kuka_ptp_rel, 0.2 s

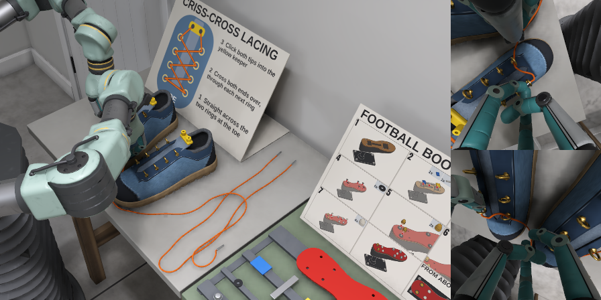R joints 104 18 -99 97 -94 84 -54, 467 19 80, -7 25 -97, 24 -94 -26, 18, tips 0 24 115, 12 7 147, -12 7 147. L joints 105 37 -96 111 -103 96 -104, 447 115 91, -3 -17 -99, -85 -52 11, 10, tips 0 -28 103, 6 -3 144, -5 -3 144. Torso joints 203. Base. Camera 461 -954 1000, 18 69 -70, 97 -26 0

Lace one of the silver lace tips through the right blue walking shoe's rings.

R: PTP_REL {A1 0.53, A2 0.17, A3 0.24, A4 0.14, A5 0.33, A6 0.46, A7 -0.16}
R: GRIP(18.2)
L: GRIP(15.7)
